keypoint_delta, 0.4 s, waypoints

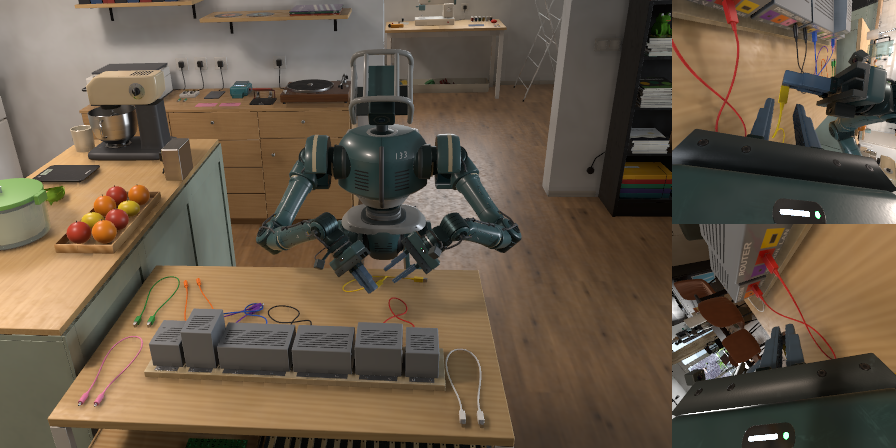R 61 890 1428, 58 70 -41, -55 71 44, 7. L 121 864 1455, -80 59 -10, -58 -70 42, 28. Base. Camera 1020, -2 44 90, 100 4 0

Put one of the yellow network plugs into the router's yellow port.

R501500500495505504502495498 L463527492502503504503503506 B500500500
